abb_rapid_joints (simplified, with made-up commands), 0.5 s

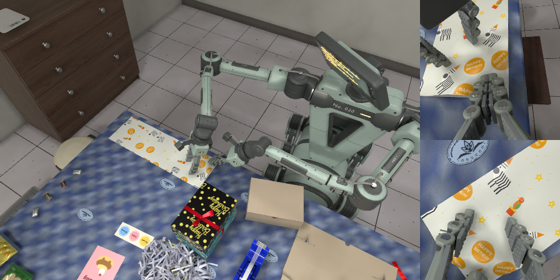R joints 80 85 -76 114 -104 91 76, 474 -465 22, 17 -20 -97, -74 -67 0, 50. L joints 86 -14 -93 83 -109 46 23, 417 -395 21, 11 -68 -72, -99 -16 0, 0. Torso joints 219. Camera 974 -117 972, -54 -28 -79, -47 88 1
T_ROB_R: MoveAbsJ [80.1,85.5,-76.2,114.2,-103.8,90.5,76.1], v10, fine, tool0;
T_ROB_R: g_MoveTo 50.2;
T_ROB_L: MoveAbsJ [85.7,-13.8,-92.7,83.0,-109.4,46.1,22.6], v10, fine, tool0;
T_ROB_L: g_MoveTo 0.0;
Set_torso [219.2];

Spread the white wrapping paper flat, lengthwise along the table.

T_ROB_R: MoveAbsJ [79.8,85.6,-76.4,114.0,-103.8,90.0,75.8], v10, fine, tool0;
T_ROB_R: g_MoveTo 50.0;
T_ROB_L: MoveAbsJ [85.4,-14.9,-92.6,80.4,-108.3,45.9,20.6], v30, fine, tool0;
T_ROB_L: g_MoveTo 0.5;
